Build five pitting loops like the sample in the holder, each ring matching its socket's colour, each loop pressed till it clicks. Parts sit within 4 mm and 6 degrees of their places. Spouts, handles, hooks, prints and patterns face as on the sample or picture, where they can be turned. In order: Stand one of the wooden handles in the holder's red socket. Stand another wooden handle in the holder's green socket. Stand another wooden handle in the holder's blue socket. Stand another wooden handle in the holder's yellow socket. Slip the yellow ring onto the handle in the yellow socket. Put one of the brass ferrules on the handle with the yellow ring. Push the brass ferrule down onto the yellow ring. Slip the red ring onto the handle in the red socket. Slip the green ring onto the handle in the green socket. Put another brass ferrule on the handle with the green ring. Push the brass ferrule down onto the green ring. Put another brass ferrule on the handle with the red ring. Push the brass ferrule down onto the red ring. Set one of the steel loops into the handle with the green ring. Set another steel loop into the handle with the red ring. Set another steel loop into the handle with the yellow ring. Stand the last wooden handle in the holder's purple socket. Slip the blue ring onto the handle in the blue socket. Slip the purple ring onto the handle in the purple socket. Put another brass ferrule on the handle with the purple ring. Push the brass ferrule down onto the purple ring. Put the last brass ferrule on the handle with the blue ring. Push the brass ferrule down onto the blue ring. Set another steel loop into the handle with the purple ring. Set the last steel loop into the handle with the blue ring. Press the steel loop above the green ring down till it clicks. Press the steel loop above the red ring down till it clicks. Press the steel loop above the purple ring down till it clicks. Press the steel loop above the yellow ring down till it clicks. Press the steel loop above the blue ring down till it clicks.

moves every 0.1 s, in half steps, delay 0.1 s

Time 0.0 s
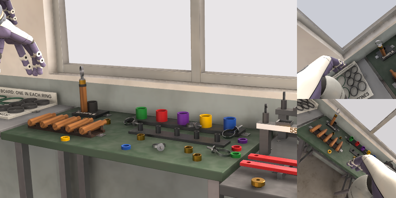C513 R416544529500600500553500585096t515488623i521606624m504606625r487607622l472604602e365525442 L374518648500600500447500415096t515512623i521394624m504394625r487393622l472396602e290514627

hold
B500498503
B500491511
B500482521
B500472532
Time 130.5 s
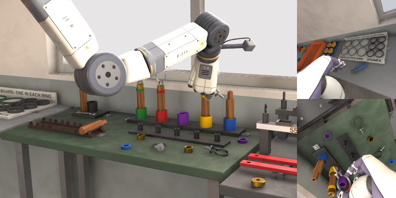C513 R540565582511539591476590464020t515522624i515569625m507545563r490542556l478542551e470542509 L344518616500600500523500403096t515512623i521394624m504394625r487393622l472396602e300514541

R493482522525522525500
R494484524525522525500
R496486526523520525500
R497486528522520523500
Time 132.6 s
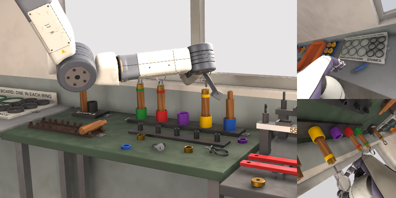C513 R539558603553500585426550545020t515522624i515569625m507545563r490542556l478542551e453541534 L344518615500600500523500403096t515512623i521394624m504394625r487393622l472396602e300514541

R499506502506502507500
R498506500
R500506500
R500510500
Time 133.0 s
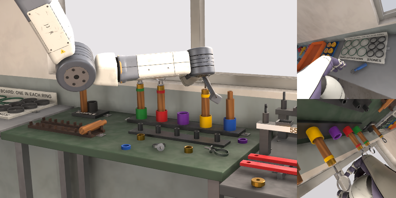C513 R539559603554500584425546548020t515522624i515569625m507545563r490542556l478542551e453541535 L344518616500600500523500403096t515512623i521394624m504394625r487393622l472396602e300514541

R500512500
R502512500i501492499r500501500
R502512500
R500512500
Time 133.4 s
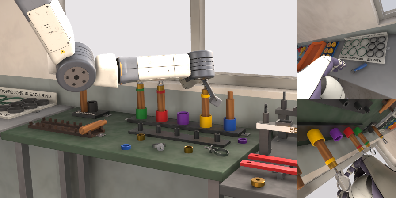C513 R539561604554500584425546548020t515522624i515570625m507545563r490542556l478542551e453541534 L344518615500600500523500403096t515512623i521394624m504394625r487393622l472396602e300514541

R500514500
R500514500t501507499i501493499
R500510500t500503500i500497500
R500506500t500499500i500501500
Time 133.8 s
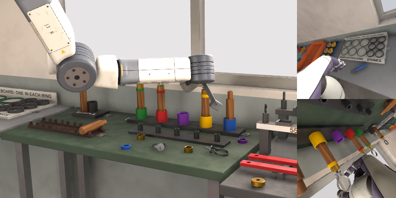C513 R539563603554500584425546548020t515522624i515570626m507545563r490543556l478542551e453541534 L344518615500600500523500403096t515512623i521394624m504394625r487393622l472396602e300514541

Rt500497500i500503500
Rt500495500i500505500
Rt500494500i500507500m500499505r500499504l500499501
Rt500497500i500504500m500499506l501498505
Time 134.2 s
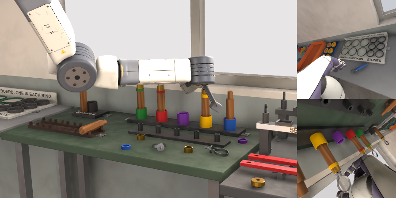C513 R539564603554500584425546548025t515519625i515573626m507545563r490543556l478542551e453541534 L344518615500600500523500403096t515512623i521394624m504394625r487393622l472396602e300514541

Rm500500506r500497504l500499504
Ri500501500m500499505r500500502l500499503
Rt500495501i501508501m499499513l500500502
Rt500485501i504518501m498509534r500500501l501499502
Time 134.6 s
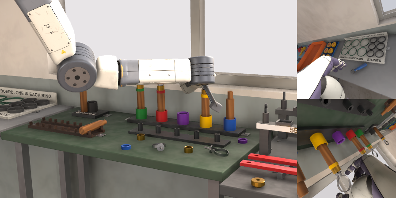C513 R539564603554500584425546548030t515516624i515578626m507544570r490540561l478540555e453541534 L344518615500600500523500403096t515512623i521394624m504394625r487393622l472396602e300514541

Rt500477499i505523498m498537549r500500502l501499502
Rt500478497i506519497m500553541l501499503
Ri505511498m502551520r500500502l500500502
Rm502532504r500500502l500500502
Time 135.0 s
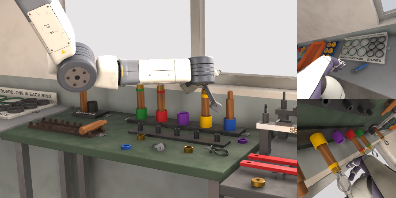C513 R539564603554500584425546548079t515494624i520602625m504575622r490541563l479539558e453541534 L344518615500600500523500403096t515512623i521394624m504394625r487393622l472396602e300514541

Rt500498500m501514499r500500502
hold
Rr500499501
Rr500499501
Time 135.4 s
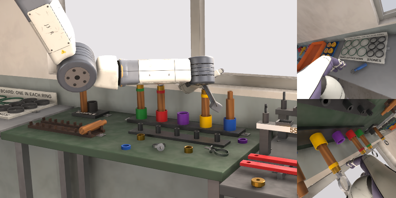C513 R539564603554500584425546548096t515487623i523604625m506606625r490541565l478539560e453541534 L344518615500600500523500403096t515512623i521394624m504394625r487393622l472396602e300514541

R498498499498498499500t500512501i501489500m500489500
R493490498495492495500i501488500m500488500
R486484493490484492500t500513501i500489500m500488500
R477484489487476491500t500512500i500489500m500488500
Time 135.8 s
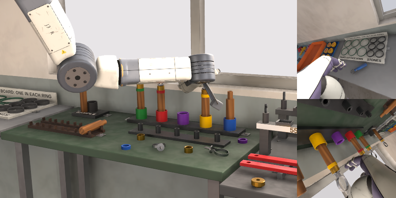C513 R538563603551501586425549544080t515499624i524593625m506596625r490540566l478539560e453542533 L344518616500600500523500403096t515512623i521394624m504394625r487393622l472396602e300514541

R466486488484472487500t500513500i500487500m500488500
R461490485482470486500t500512500i500489500m500488500
R457492486482468486500t500511500i500488500m500488500
R457496486482466486500t500510500i500495500m500489500
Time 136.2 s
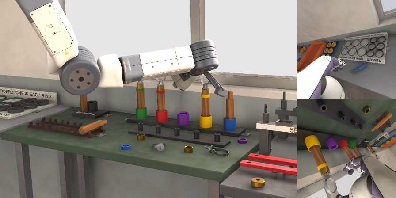C513 R531561601534507594423559523052t515513624i524579625m506581625r490540566l478539560e455543530 L344518615500600500523500403096t515512623i521394624m504394625r487393622l472396602e300514541

R457496486482466486500t500503500i500495500m500495500
R459498485480466486500t500503500i500497500m500497500
R460498487480466486500t500500499i500498500
R458500488482466486500t500506499i500497499m500496499r500500498l501501498
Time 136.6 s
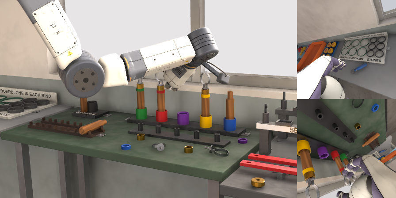C513 R521561598513518598427568497038t515520625i524572626m506573625r490540566l478539560e457544525 L344518615500600500523500403096t515512623i521394624m504394625r487393622l472396602e300514541

R458500488482468486500t500501500i500499500m500499500r500501500l501500500
R458500488482468486500t500505500i500497500m500498500r500500499l500500499
R458500490482466486500t500499500i500501500m500501500r500500501l500500501
R456502490482466486500t500499500i500501500m500501500
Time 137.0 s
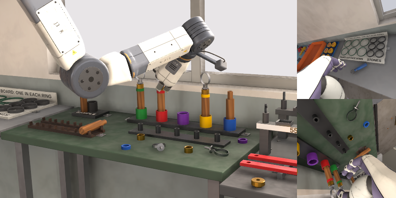C513 R512561596493530595437573473032t515524624i524570625m506571625r490540565l479539559e459544522 L344518615500600500523500403096t515512623i521394624m504394625r487393622l472396602e300514541

R457502492482468486500
R457504492480468486500e522498474
R457504494480468486500e538494462
R457506494482466486500e547488455
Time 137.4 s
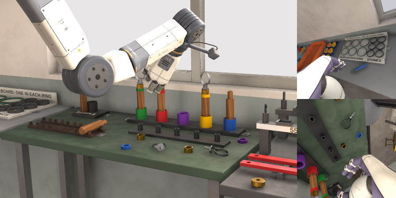C513 R503562594476544587454573450034t515522624i524571625m506572625r490540566l479539560e462544518 L344518616500600500523500403096t515512623i521394624m504394625r487393622l472396602e300514541

R458506496482466486500e552482460
R456508499482468486500e554476468
R457510500482468486500e554470476
R455510501482466486500e556464486
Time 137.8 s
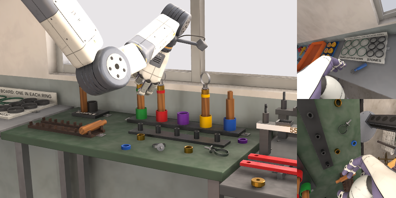C513 R493564593463557573474569433034t515522624i524571625m506572625r490540566l479539560e472541510 L344518615500600500523500403096t515512623i521394624m504394625r487393622l472396602e300514541

R455510503482466486500e559458496
R456512505483468488500e555454507
R457516509480468486500e552450518
R457516511482468486500e547448532
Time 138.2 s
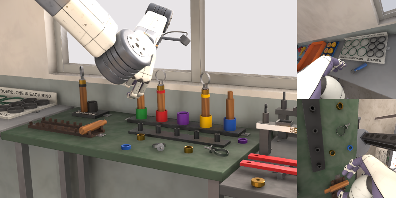C513 R484567593454570555498561421034t515522624i524571625m506572625r490540566l479539560e483533509 L344518615500600500523500403096t515512623i521394624m504394625r487393622l472396602e300514541

R456518513482466486500e541446541
R456520513481466488500e531448552
R458520515480466486500e515458560
R459522516482468486500e500470566
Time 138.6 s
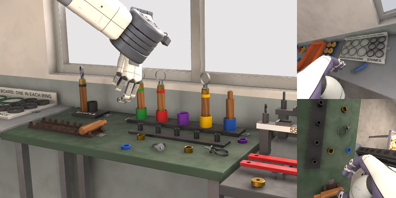C513 R475571594451581534522549416034t515522624i524571625m506572625r490540566l479539560e491523517 L344518615500600500523500403096t515512623i521394624m504394625r487393622l472396602e300514541

R459524518482468486500e486482567
R461526518480468486500e472494569
R462526520480466486500e464494569
R460526520482466486500e459494568
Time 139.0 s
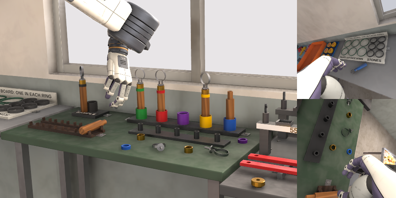C513 R467577597455588512545535418034t515522624i524571625m506572625r490540566l479539560e489518530 L344518615500600500523500403096t515512623i521394624m504394625r487393622l472396602e300514541

R458526521482466486500e455492569
R460528520482468486500e448498564
R462530520482468486500e441504560
R461530518482468486500e434506558
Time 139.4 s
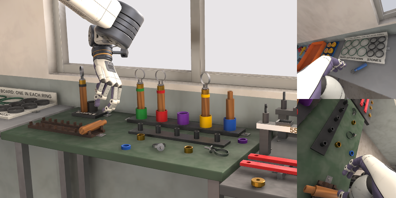C513 R460582601463592491566519427034t515522624i524571625m506572625r490540566l479539560e480517544 L344518615500600500523500403096t515512623i521394624m504394625r487393622l472396602e300514541

R463530517482468486500e433504554
R467528516484472485500e435500547
R474526513487476489500
R482524509492482492500
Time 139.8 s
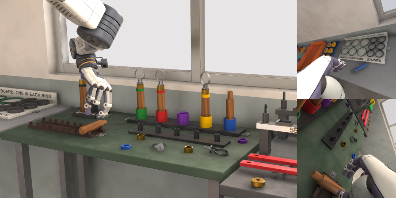C513 R453588603475593473581504441034t515522624i524571625m506572625r490540566l479539560e467518555 L344518616500600500523500403096t515512623i521394624m504394625r487393622l472396602e300514541

R489520505495488495500
hold
hold
hold
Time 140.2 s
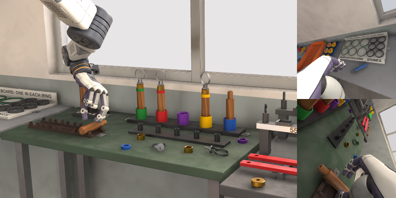C513 R452591604480593468585500447034t515522624i524571625m506572625r490540566l479539560e460518558 L344518616500600500523500403096t515512623i521394624m504394625r487393622l472396602e300514541

R500520500
R500538502502500500500t500504500i500495500m500495500
R500536502
R500522500t500504500i500495500m500495500
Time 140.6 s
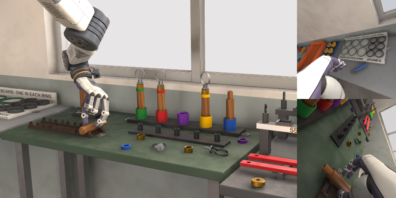C513 R452596604480593469585500447030t515524624i524569625m506569625r490540566l479539560e458519559 L344518615500600500523500403096t515512623i521394624m504394625r487393622l472396602e300514541

R500510500t500503500i500495500m500495500
R500506500t500503500i500495500m500495500
Rt500503500i500495500m500495500
Rt500501500i500499500m500499500
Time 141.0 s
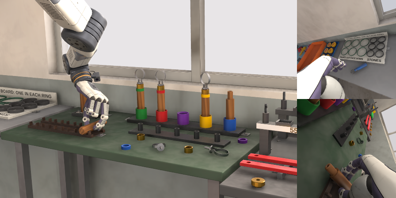C513 R452598604480593469585500447022t515527624i524563626m506564626r490540566l479539560e456520559 L344518615500600500523500403096t515512623i521394624m504394625r487393622l472396602e300514541

Rt501507499i499497499m500497499r500500499l500500499
Rt501513497i499495498m500495498r500500497l501500497
Rt501514496i499493497m500494497
R500490500501500498500t502514496i499491498m499492497r500500497l501501497
R501472498505500497500r500500497l501500498
R509456496513498495500l500500498
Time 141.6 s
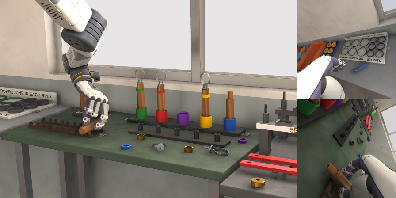C513 R452597604481593469585500447020t515529624i524563625m506564625r490540563l479539556e457520559 L344518615500600500523500403096t515512623i521394624m504394625r487393622l472396602e300514541

R524450488520496491500t501514496r500500497l500500498
R536448481528496487500
R548448476533496485500r500501497l500501498
R551452475535496485500
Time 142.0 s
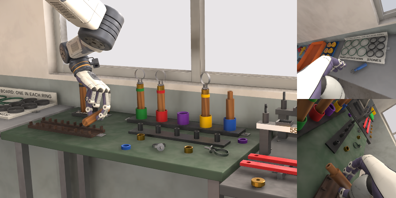C513 R456588603488598482586501449019t515528624i524562626m506563625r490540559l479540554e470519552 L344518616500600500523500403096t515512623i521394624m504394625r487393622l472396602e300514541

R553456474537494483500e585462444
R556460476537494483500r499501498l500501498
R559464481535494485500
R563468488535494485500
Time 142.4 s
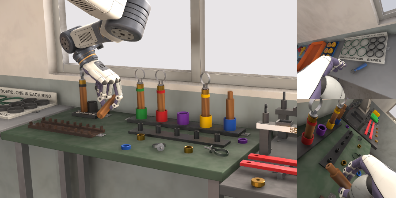C513 R467579599500600507588504453019t515528624i524562626m506563625r490541557l479541552e487512540 L344518615500600500523500403096t515512623i521394624m504394625r487393622l472396602e300514541

R566474494535494485500r500502499
R570480499535496483500
R569486505535496483500
R569492512537494483500
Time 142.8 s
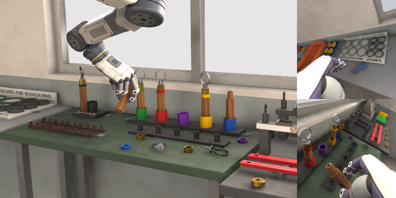C513 R481574598509595531590505458019t515528624i524562626m506563625r490543556l478541551e498503531 L344518615500600500523500403096t515512623i521394624m504394625r487393622l472396602e300514541

R570498516537494485500e522490457
R569500520537494485500e511524444
R569504522537496485500e501548436
R567506522537496483500e490560435
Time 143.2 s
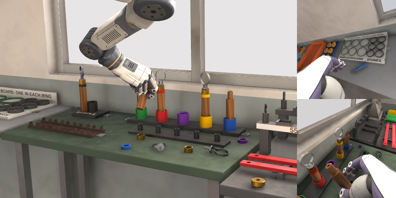C513 R495572602517582555593505463019t515528624i524562626m506563625r490543556l478541551e503501522 L344518616500600500523500403096t515512623i521394624m504394625r487393622l472396602e300514541

R568508524537496483500e482568436
R568510524537496483500e470576437
R570512526537496483500e456586439
R565514523535496483500e441592447
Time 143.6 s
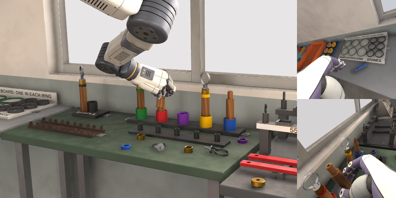C513 R509573608523563574594504467019t515528624i524562626m506563625r490543556l478541551e500513510 L344518615500600500523500403096t515512623i521394624m504394625r487393622l472396602e300514541

R558516518532496486500e428592458
R547520513526498487500e422586470
R535524510520498491500e422574484
R520524505513500495500e437554495
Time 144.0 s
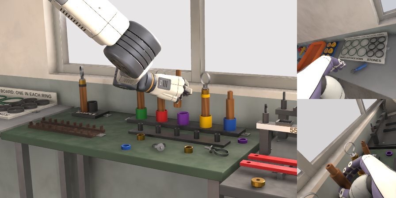C513 R521574613526543586596501471019t515528624i524562626m506563625r490543556l478541551e487530502 L344518615500600500523500403096t515512623i521394624m504394625r487393622l472396602e300514541

Re463528499
R500506500
hold
Rt500514496m500493498
